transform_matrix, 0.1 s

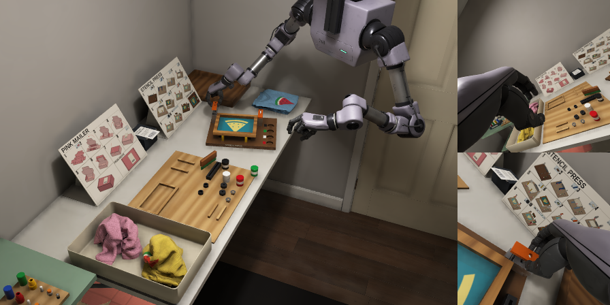R 267 -603 114, 0 0 -100, 74 -68 0, 20, tips 15 31 124, 22 65 125, 5 66 125, -12 42 56, -28 40 51. L 434 181 411, 35 -41 -84, -54 65 -54, 40, tips 15 -19 124, 23 -74 126, 5 -74 125, -11 -40 66, -27 -38 59. Base. Camera 1579 1269 1450, -49 -65 -59, -80 60 1
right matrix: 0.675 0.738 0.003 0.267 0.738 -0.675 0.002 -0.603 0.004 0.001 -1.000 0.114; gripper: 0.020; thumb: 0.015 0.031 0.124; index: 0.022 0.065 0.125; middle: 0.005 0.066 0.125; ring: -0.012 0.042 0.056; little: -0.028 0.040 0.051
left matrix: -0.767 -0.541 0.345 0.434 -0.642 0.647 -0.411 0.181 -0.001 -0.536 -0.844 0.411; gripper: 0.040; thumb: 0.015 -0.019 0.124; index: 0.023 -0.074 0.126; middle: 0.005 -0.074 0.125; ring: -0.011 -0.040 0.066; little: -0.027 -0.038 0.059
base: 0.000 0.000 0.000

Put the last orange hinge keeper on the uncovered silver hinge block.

right matrix: 0.682 0.732 0.005 0.266 0.732 -0.681 -0.010 -0.603 -0.004 0.011 -1.000 0.112; gripper: 0.005; thumb: 0.016 0.048 0.118; index: 0.021 0.056 0.122; middle: 0.005 0.057 0.121; little: -0.027 0.040 0.051
left thumb: 0.015 -0.020 0.124; ring: -0.012 -0.040 0.066
